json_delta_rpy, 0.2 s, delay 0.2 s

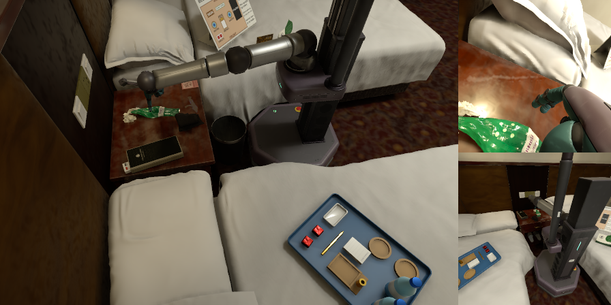R 749 64 645, 15 -1 -99, -8 -100 0, 89, tips 15 -5 125, 24 98 126, 6 99 125, -10 40 66, -21 39 60. Base. Camera 476 1062 1546, -5 -59 -80, -100 10 -1

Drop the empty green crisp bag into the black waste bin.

{"arm": {"position": {"x": 0.3, "y": 0.1, "z": 0.1}, "rotation": {"roll": -0.2, "pitch": 0.1, "yaw": -0.2}}}
